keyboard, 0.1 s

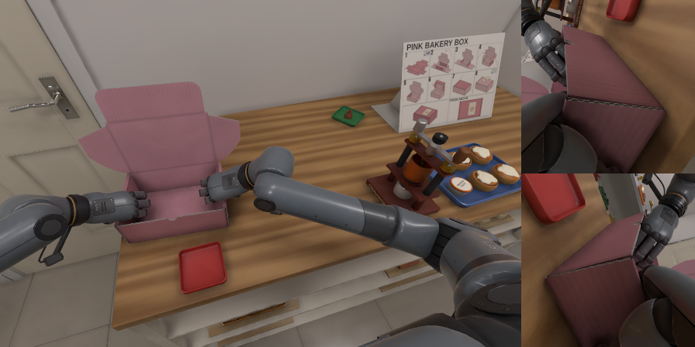R -106 528 408, -21 84 50, -96 -8 -27, 26, tips 17 29 122, 26 71 124, 6 71 124, -15 69 121. L -332 535 361, -10 82 57, -97 3 -23, 15, tips 17 -31 124, 25 -62 124, 6 -62 125, -14 -63 121. Base. Head -17 47. Camera 1420, 0 73 68, 100 0 0

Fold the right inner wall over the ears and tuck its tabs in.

R> f4 i1 e1 l1 x17 thumb 0 1 0 index 0 -1 0 middle 0 -1 0 ring 0 -1 0 L> x15
